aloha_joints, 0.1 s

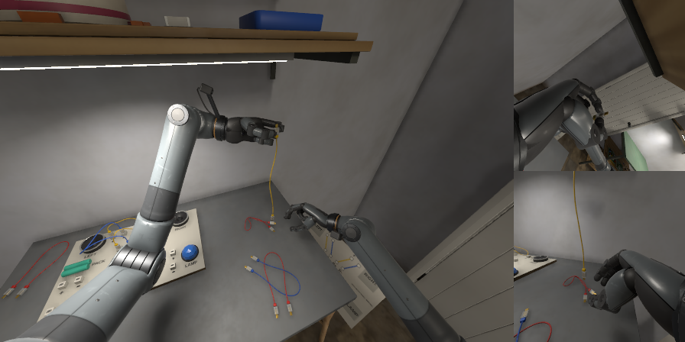R joints 0 35 -11 117 71 -45 2, 538 -126 947, 7 69 -72, 88 30 36, 28, tips 17 25 124, 26 69 125, 6 70 125, -13 40 66. L joints 47 15 -3 102 94 -81 70, 526 -53 1300, -63 -77 0, -75 61 24, 1, tips 18 -32 107, 25 -56 109, 6 -44 65, -13 -42 58. Torso joints 701. Base. Head 0 36. Camera 138 0 1472, 81 0 -59, 0 -100 0
[0.827, 0.264, -0.057, 1.787, 1.648, -1.421, 1.218, 0.02, 0.018, -0.032, 0.107, 0.025, -0.056, 0.109, 0.006, -0.044, 0.065, -0.013, -0.042, 0.058, 0.003, 0.608, -0.197, 2.042, 1.245, -0.790, 0.037, 0.30, 0.017, 0.025, 0.124, 0.026, 0.069, 0.125, 0.006, 0.070, 0.125, -0.013, 0.040, 0.066, 0.701, 0.000, 0.000, 0.000, 0.002, 0.629]

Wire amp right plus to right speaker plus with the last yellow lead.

[0.827, 0.264, -0.056, 1.786, 1.649, -1.421, 1.218, 0.00, 0.018, -0.035, 0.106, 0.025, -0.053, 0.107, 0.006, -0.044, 0.065, -0.013, -0.042, 0.058, 0.023, 0.558, -0.263, 2.091, 0.868, -0.849, 0.383, 0.30, 0.017, 0.025, 0.124, 0.026, 0.070, 0.125, 0.006, 0.070, 0.125, -0.013, 0.041, 0.066, 0.701, 0.000, 0.000, 0.000, 0.002, 0.629]
